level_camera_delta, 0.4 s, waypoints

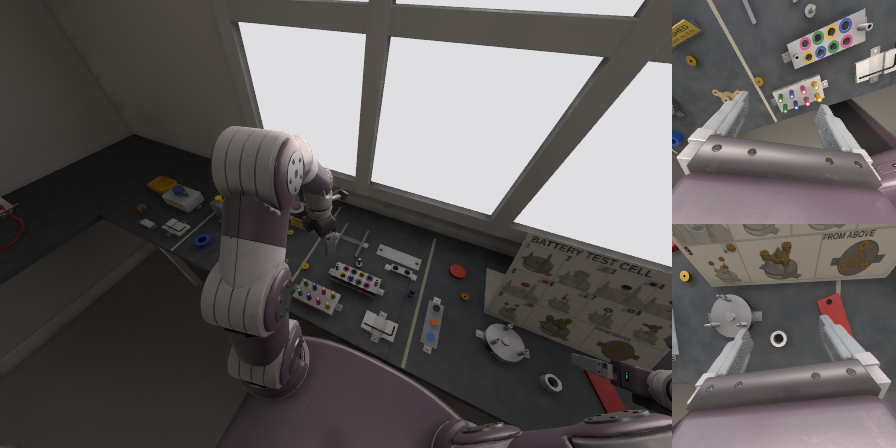R 630 641 111, 12 90 42, 96 1 -30, 94. L -46 571 439, 0 100 -1, 53 0 -85, 94. Base. Camera 793, 0 75 66, 100 0 0

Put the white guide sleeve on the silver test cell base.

R475524489 L500501500 B500500500
